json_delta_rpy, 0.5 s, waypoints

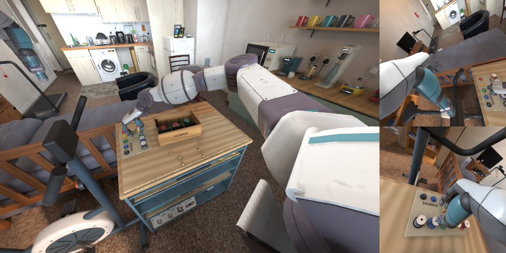R 800 -250 96, 0 0 -100, 65 76 0, 31, tips 21 32 153, 33 83 155, 9 84 154. L 831 -42 491, 0 0 -100, -100 0 0, 119, tips 22 14 152, 30 -130 154, 6 -130 154. Camera 180 -63 618, 52 -56 -64, -73 -68 0

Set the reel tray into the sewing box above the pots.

{"right": {"position": {"x": 51.9, "y": 3.6, "z": -6.0}, "rotation": {"roll": 0.3, "pitch": 0.3, "yaw": -16.5}, "thumb": {"thumb_x": 0.1, "thumb_y": -0.4, "thumb_z": 0.0}, "index": {"index_x": 0.0, "index_y": 0.1, "index_z": 0.0}, "middle": {"middle_x": 0.0, "middle_y": 0.1, "middle_z": 0.0}}, "left": {"position": {"x": -0.3, "y": 0.5, "z": 0.2}}}
